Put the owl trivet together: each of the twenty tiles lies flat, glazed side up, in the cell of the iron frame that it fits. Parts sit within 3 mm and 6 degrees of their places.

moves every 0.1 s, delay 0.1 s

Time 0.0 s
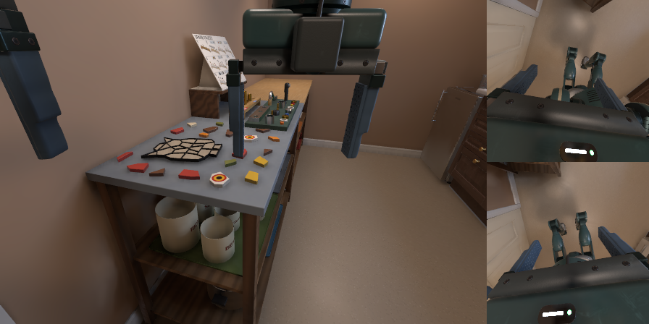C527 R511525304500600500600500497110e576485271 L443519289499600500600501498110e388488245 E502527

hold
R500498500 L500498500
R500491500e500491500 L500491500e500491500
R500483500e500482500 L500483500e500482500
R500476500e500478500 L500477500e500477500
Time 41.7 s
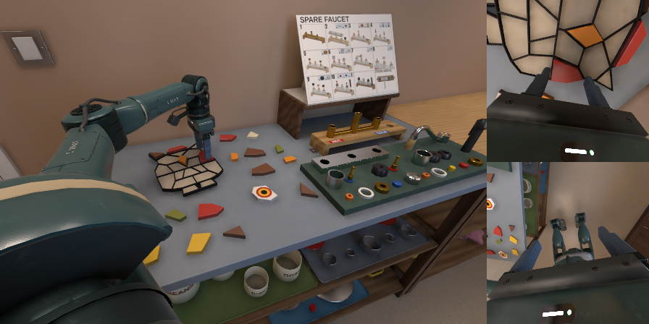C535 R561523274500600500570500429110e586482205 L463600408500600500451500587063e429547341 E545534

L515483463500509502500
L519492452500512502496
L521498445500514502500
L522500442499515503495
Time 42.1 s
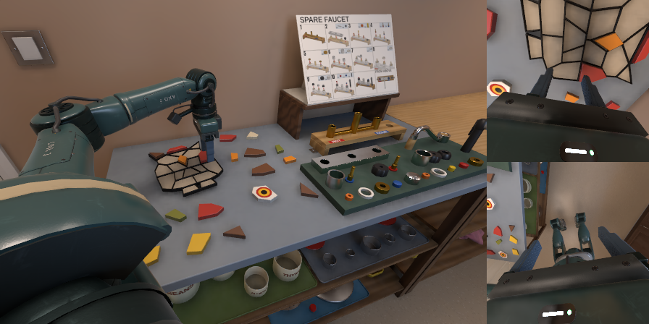C535 R561523274500600500570500429110e586482205 L470594391497600501465498594055e421545337 E545534

L523500440499515503500
L523501440499515503496
L523501440498515503500
L523502441498515503496
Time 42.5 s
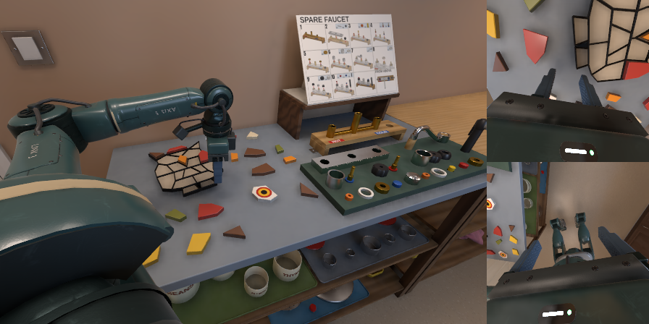C535 R561523274500600500570500429110e586482205 L480594366493600502487497599046e415544334 E545534

L523508443498514503500
L522514447498513502495
L518514455498511502500e515503510
L514512464498509502500
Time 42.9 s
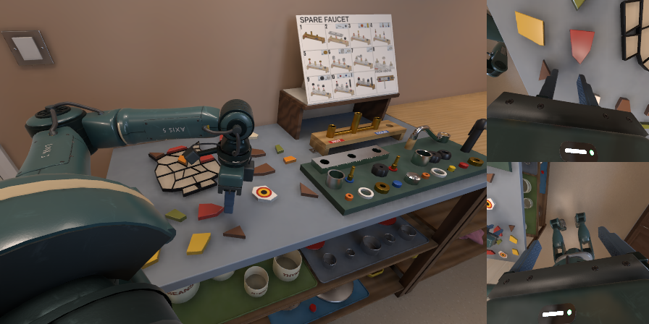C535 R561523274500600500570500429110e586482205 L489598342489599502507498600037e419546336 E545534

L510509477499506501500
L505507487499504500500
L502504494
hold
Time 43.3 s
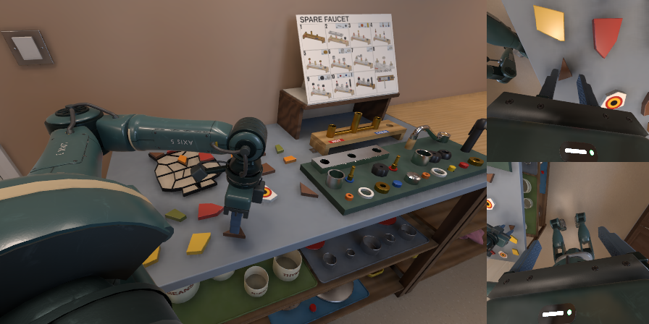C535 R561522274500600500570500429110e586482205 L492601333488599502516500599037e424547339 E545534

hold
hold
L501506500
L501512500
L501512500
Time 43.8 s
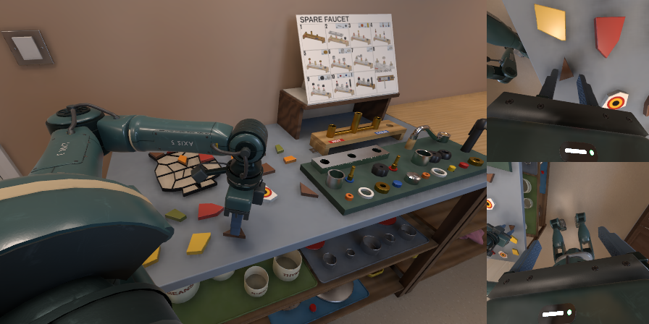C535 R561522274500600500570500429110e586482205 L493601333488599502516500599037e424547339 E545534

L500509500500501500500
L500506500
L500504500500500500500
hold
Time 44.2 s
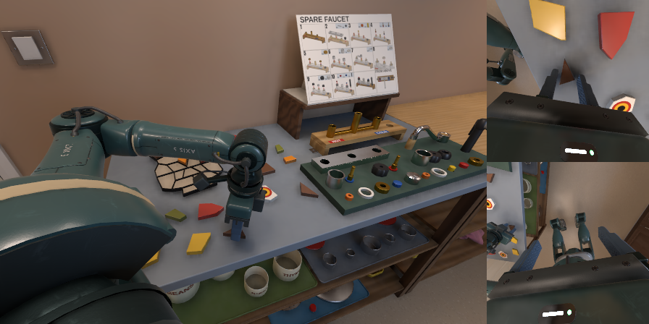C535 R561522274500600500570500429110e586482205 L493606333488599502517500599037e424548339 E545534

hold
L500500500500500500486
hold
hold
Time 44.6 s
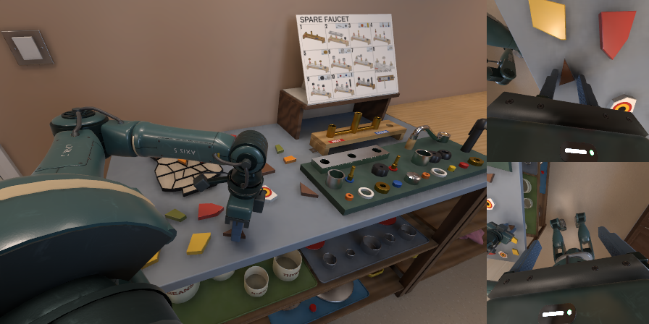C535 R561522274500600500570500429110e586482205 L493607333488599502516500599032e424548339 E545534

hold
hold
L500500500500500500495
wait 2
L500493500
L500486501500498500500
L497479507501491500500
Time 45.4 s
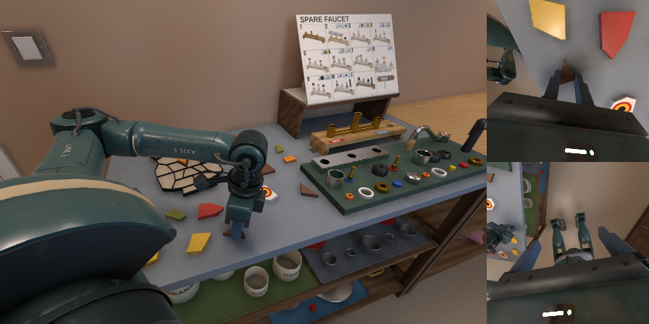C535 R561522274500600500570500429110e586482205 L493607333488599502516500599027e424548339 E545534

L494476515503481499500
L490475523504470498500
L487476529505461498500
L486485533505455497500
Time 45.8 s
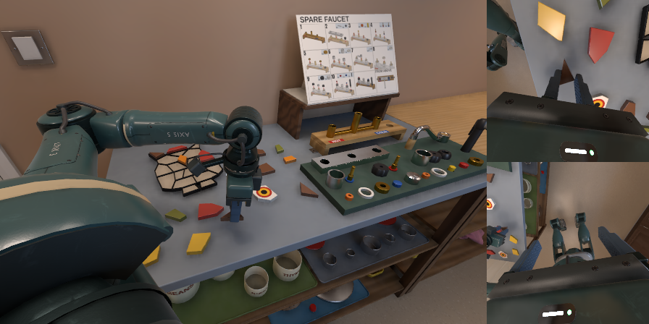C535 R561522274500600500570500429110e586482205 L490596339489599502489496599027e421545337 E545534

L486494535505452497500
L484499536505452497500
L484500536505452497500
L485500536505451496500
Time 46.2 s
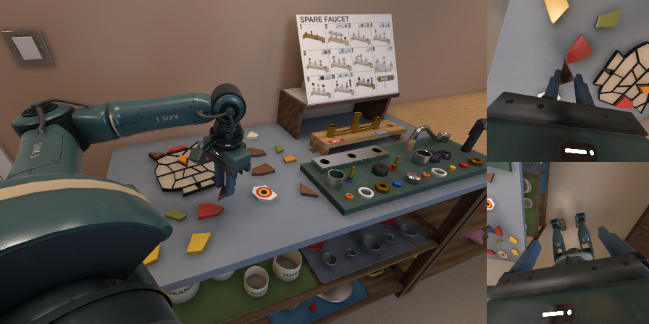C535 R561522274500600500570500429110e586482205 L484592354492600503428492568027e416544334 E545534

L485500536505451496500
L485500536504452496500
L485500536503452496500
L485500536503451496500
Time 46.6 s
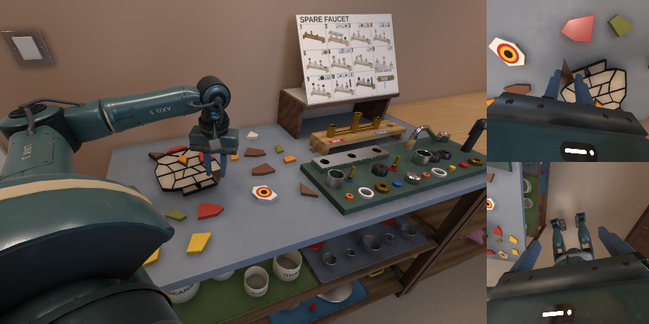C535 R561522274500600500570500429110e586482205 L477592369495600505400495502027e413543332 E545534

L485500536503451496500
L485500535502452495500
L485500535502452495500
L485500536502451495500e506499505
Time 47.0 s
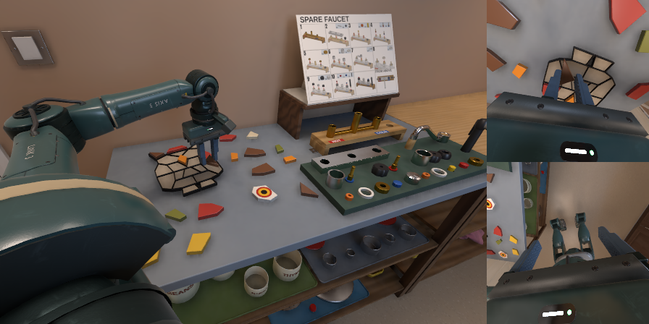C535 R561522274500600501570500429110e586482205 L471592383497600506419501441027e414544333 E545534

L485500536502451495500e509499507
L485499536501452494500e510500507
L485500536500452494500e514501509
L485500536500451494500
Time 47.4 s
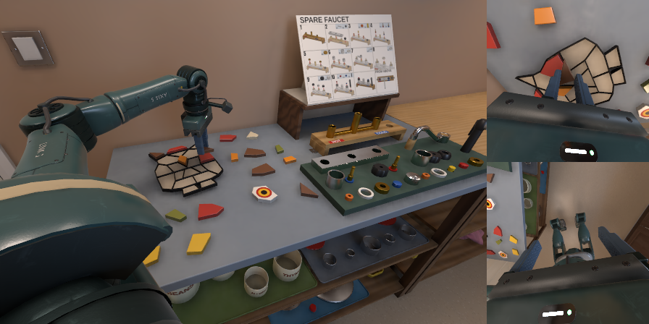C535 R561523274500600500570500429110e586482205 L464592400501600508488508401027e419544336 E545534

L485501535500452494500
L486505534500454494500
L487510532500456494500
L489513527499463495500
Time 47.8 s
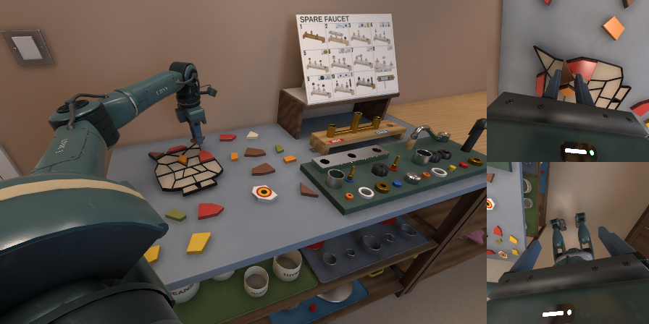C535 R561522274500600500570500429110e586482205 L458592414504600509550506413027e428545341 E545534

L491512522499471496500
L494508515500481498500
L497506508500490499500
L498504503500496500500
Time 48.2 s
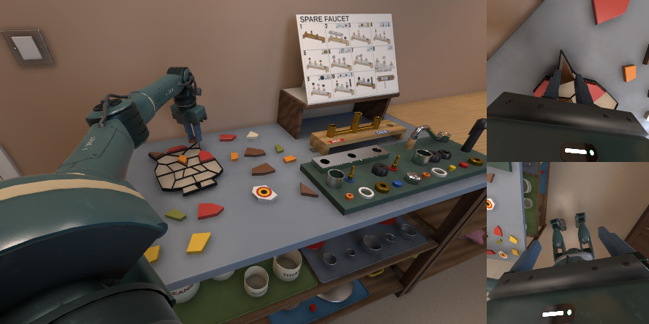C535 R561522274500600500570500429110e586482205 L454597425506599510586500449027e439546345 E545534

L500502501
hold
hold
L500504500
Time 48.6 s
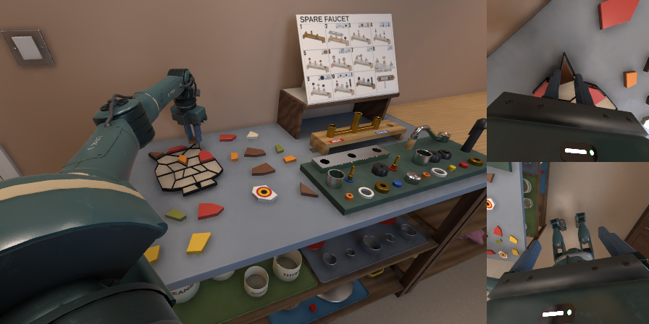C535 R561522274500600500570500429110e586482205 L453598426505599511589500454027e441546345 E545534

L499508500
L499510500
L500509500
L500507500
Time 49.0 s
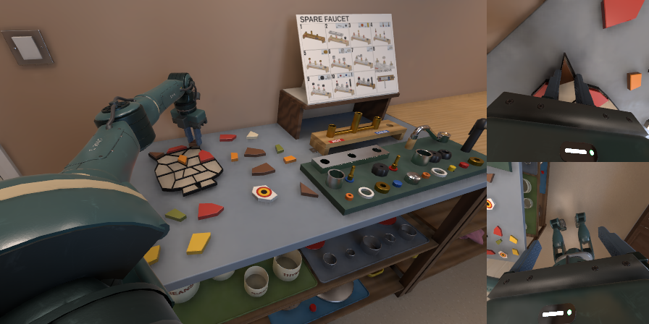C535 R561522274500600500570500429110e586482205 L453601426505599511589500454027e441547345 E545534

L500505500
hold
L500501500500500500510
L500501500500500500504
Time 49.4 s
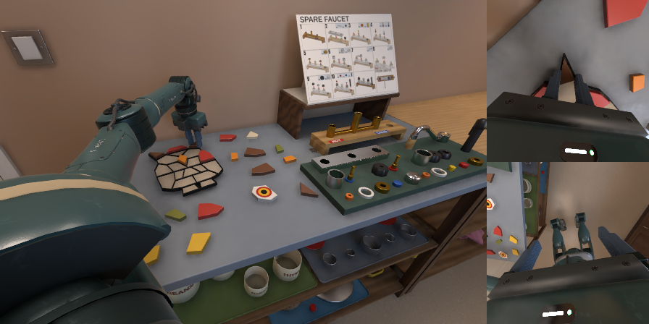C535 R561522274500600500570500429110e586482205 L453603426505599511589500454028e441548345 E545534

hold
L500500500
hold
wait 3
L500493500
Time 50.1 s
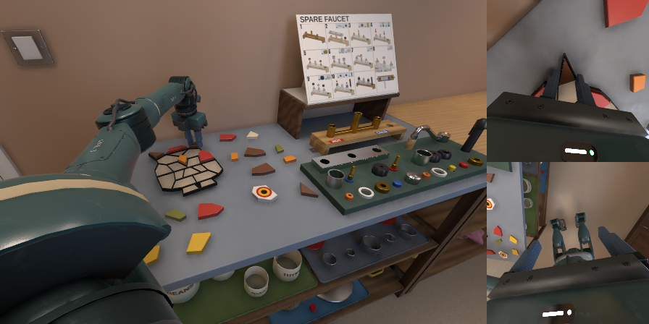C535 R561522274500600500570500429110e586482205 L453604426505599511589500454031e441548345 E545534

L500486498500501500507
L497479489500507501500
L493477477500515502512
L490483465501523502500
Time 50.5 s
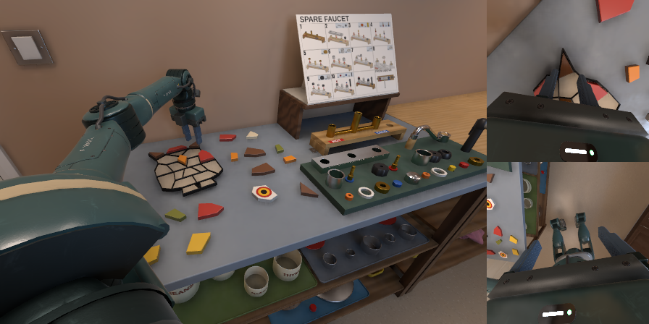C535 R561522274500600500570500429110e586482205 L452597423505599510585501448042e437546344 E545534

L489492457500528503506
L488497449500532504500
L487499442500537504506
L485500438499540504500
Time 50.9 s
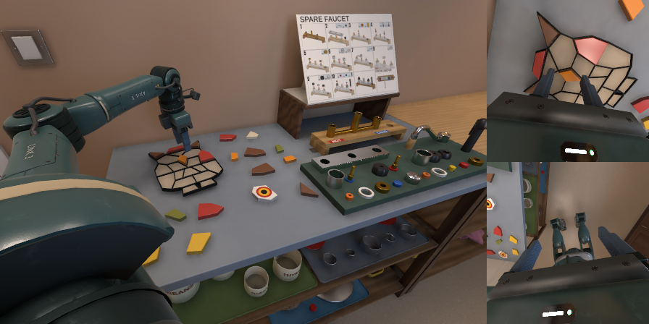C535 R561522274500600500570500429110e586482205 L448594406504599509561505421050e414544333 E545534

L485501437499541504506
L485501437498541504500e466488458
L485500438498541503506
L484500438498541503500
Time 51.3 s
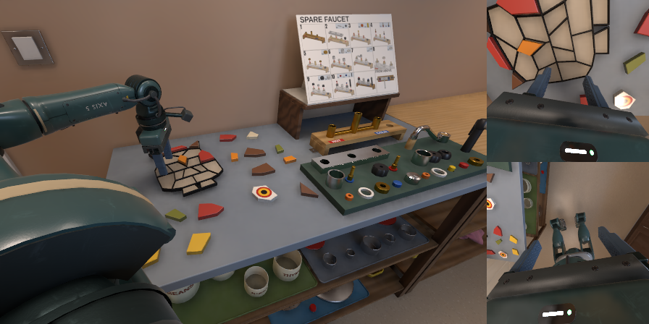C535 R561522274500600500570500429110e586482205 L441594380502600506505506400062e396538315 E545534

L484501438498541503506
L485505439498539502500
L486512442498538502507e485493450
L487515450498533502500e490497457
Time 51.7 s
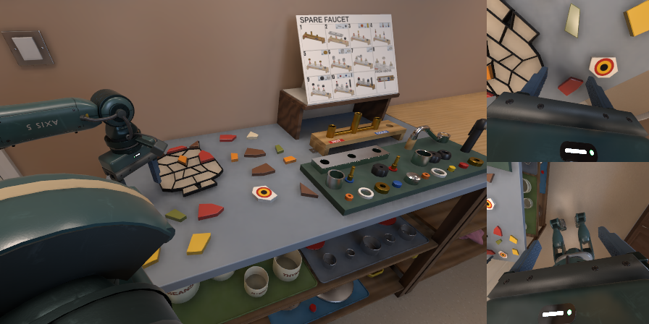C535 R561523274500600500570500429110e586482205 L434595350501600503442503418078e386533294 E545534

L490513460498527501500e494499465
L493509471498519500500e497496474
L495507482499512500500e498497482
L497505491499506500500
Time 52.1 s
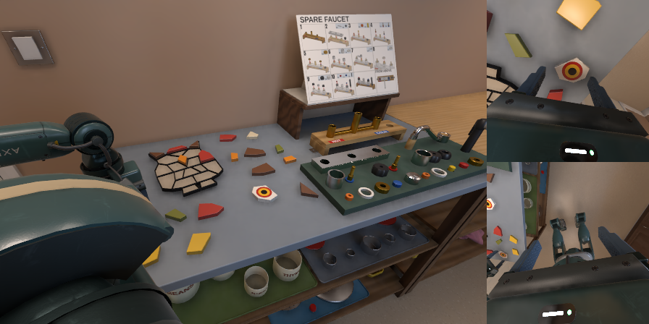C535 R561522274500600500570500429110e586482205 L430600335500600500418501443081e383531278 E545534

L499503498500502500500
hold
hold
L500501500
L500506500
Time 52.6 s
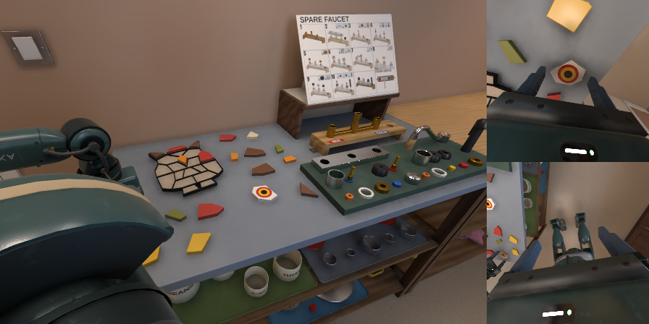C535 R561522274500600500570500429110e586482205 L430601333500600500415500447081e383531276 E545534

L500511500
L500512500500501500500
L501510500
L500506500
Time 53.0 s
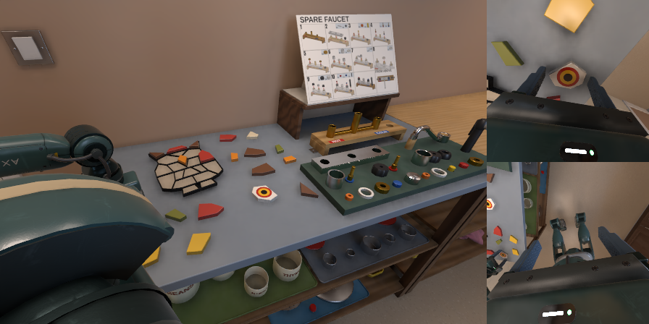C535 R561522274500600500570500429110e586482205 L430605333500600500415500448081e383531277 E545534

L500503501
hold
hold
L500500499500500500485
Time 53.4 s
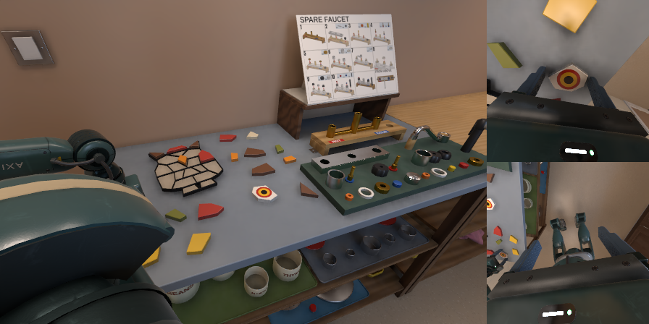C535 R561522274500600500570500429110e586482205 L430607333500600500415500448081e383531277 E545534

hold
hold
hold
hold
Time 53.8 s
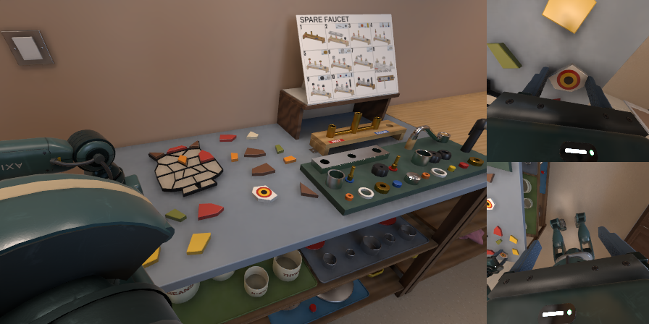C535 R561522274500600500570500429110e586482205 L430607333500600500415500448071e383531277 E545534

hold
L500500500500500500495
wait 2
L500493500
L500486502500501500500
L502480508500509500500e500500503
L504476516500518500500e501502512
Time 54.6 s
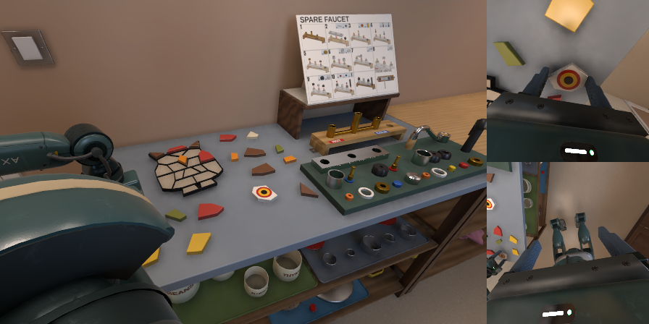C535 R561522274500600500570500429110e586482205 L430603333500600500414500450070e383531277 E545534

L507475527500529500500e503504525
L509476535500538500500e505505534
L510484540500544500500e508508540
L510493542501547500500e511508541
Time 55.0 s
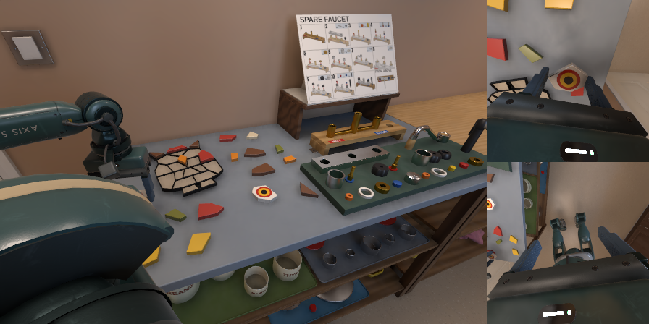C535 R561522274500600500570500429110e586482205 L433593346500600499400500495070e384532286 E545534

L510499543501547500500e513509540
L510500543501547500500
L510500542501548500500
L510500542502548500500
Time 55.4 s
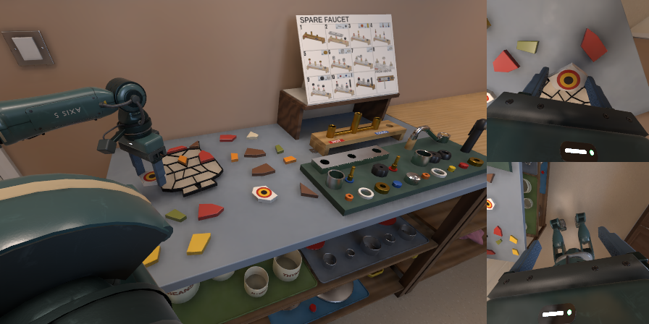C535 R561523274500600501570500429110e586482205 L437592364500600499421501561070e390536304 E545534

L510500542502547500500
L510500543501547500500
L510500543501548500500
L510500543501548500500
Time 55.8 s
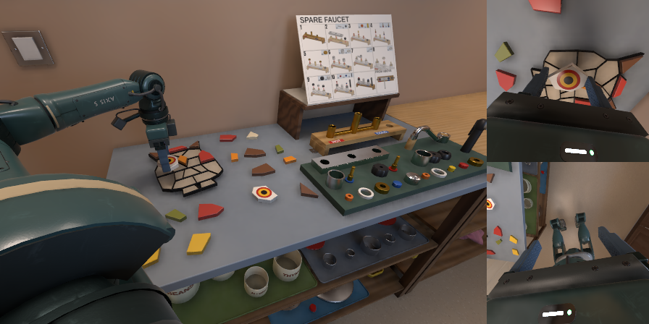C535 R561523274500600501570500429110e586482205 L442592383500600499480501598070e399539319 E545534

L509500542501547500500
L510501542502547500500
L510506541502546500500
L509510539501543500500
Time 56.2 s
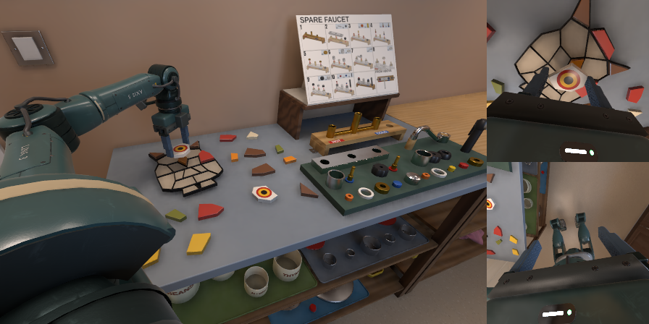C535 R561523274500600501570500429110e586482205 L446593401500600499548500588070e412543332 E545534

L507512533501536500500
L505511525502528500500
L503508517502519501500
L501505510501511501500
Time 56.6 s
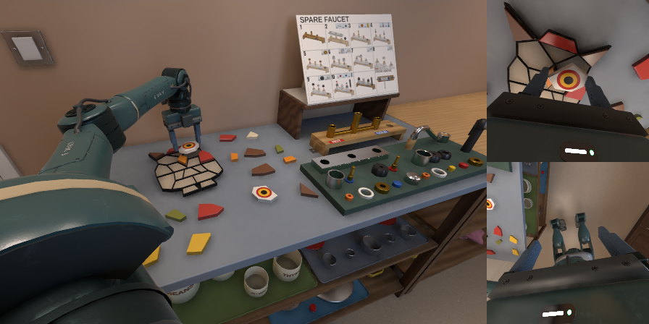C535 R561523274500600500570500429110e586482205 L449597414500600500584500555070e428547341 E545534

L501503504500505500500
L500502501
hold
hold
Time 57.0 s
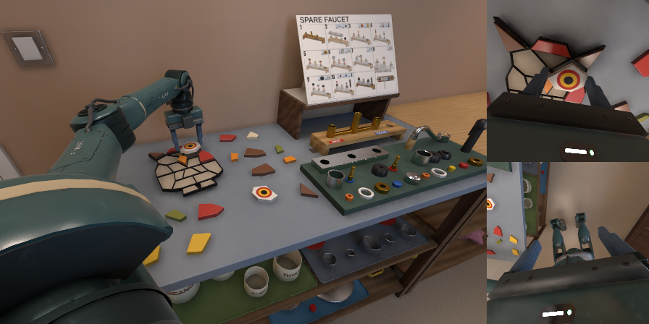C535 R561523274500600500570500429110e586482205 L450599416500600500587500549070e432547343 E545534

hold
L500503501
L500506501
L501509500
L500509500
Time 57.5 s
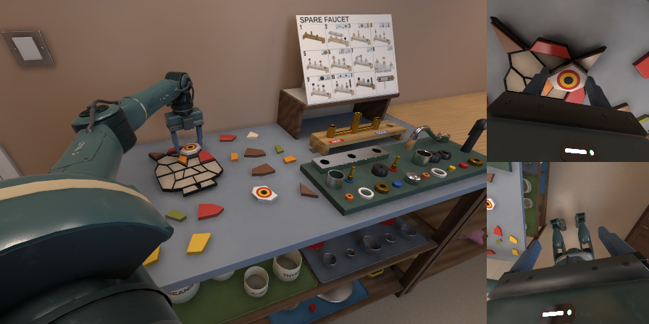C535 R561523274500600500570500429110e586482205 L450601416500600500587500549070e433548343 E545534

L500507500
L500505500
hold
L500501500500500500510
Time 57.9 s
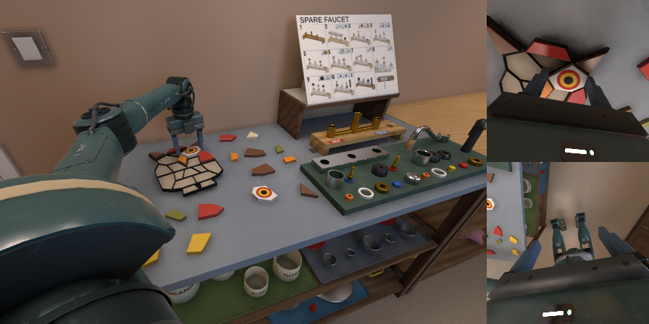C535 R561523274500600500570500429110e586482205 L450604416500600500587500549070e433549343 E545534

L500501500500500500505
hold
L500500500
hold
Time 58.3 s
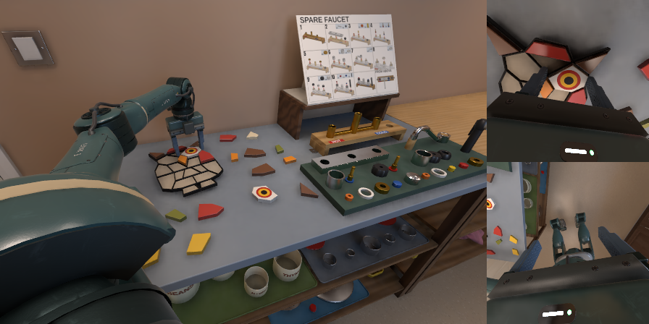C535 R561523274500600500570500429110e586482205 L450604416500600500587500549075e433549343 E545534

hold
L500493500
L502486500501500500489
L511482499501503500500e500491502
L523483497500507500488
